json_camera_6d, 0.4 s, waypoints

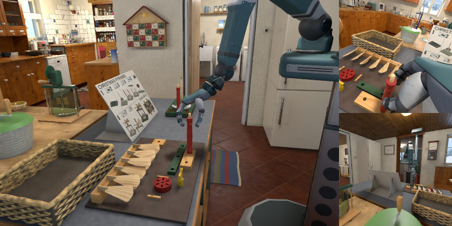R 76 38 867, -9 99 -12, -97 -5 24, 41, tips 15 19 124, 24 75 125, 6 75 125. Base. Camera 479, -3 -94 -34
{"arm": {"position": [0.076, 0.038, 0.867], "rotation": [-0.227, -0.142, -0.964, -0.970, -0.055, 0.236], "gripper": 0.041, "thumb": [0.015, 0.019, 0.124], "index": [0.024, 0.075, 0.125], "middle": [0.006, 0.075, 0.125]}, "base": [0.000, 0.000, 0.000]}

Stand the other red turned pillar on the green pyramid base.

{"arm": {"position": [0.077, 0.050, 0.865], "rotation": [-0.226, -0.150, -0.963, -0.970, -0.055, 0.236], "gripper": 0.038, "thumb": [0.015, 0.020, 0.124], "index": [0.024, 0.073, 0.125], "middle": [0.006, 0.073, 0.125]}, "base": [0.000, 0.000, 0.000]}
